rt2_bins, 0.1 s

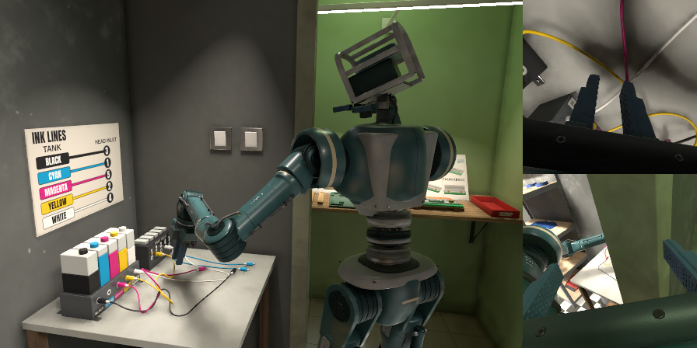R 355 -125 564, -2 99 -14, 100 2 0, 110. L 358 534 79, 16 22 -96, -97 -15 -20, 24. Base. Camera -764 759 570, 89 -42 -18, -43 -90 1

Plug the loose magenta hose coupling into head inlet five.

0 128 128 128 128 128 128 0 131 114 128 125 126 125 199 128 128 128
